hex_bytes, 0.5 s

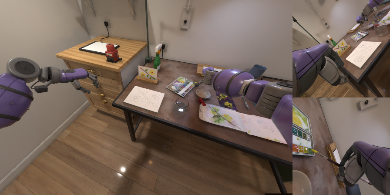R 453 433 605, 62 74 28, -3 -33 94, 0, tips 18 37 106, 19 54 108, 6 45 63, -10 43 56. L -272 332 382, 20 96 20, -69 28 -67, 32, tips 15 -23 124, 21 -70 126, 4 -70 125, -13 -71 122. Base. Camera 522, 0 72 69, 100 0 0

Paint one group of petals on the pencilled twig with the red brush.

A557C34817D48AE737FFF800800800800800800800800800800800800800800800800800800AB2800800800800800800800800800800800800800800800
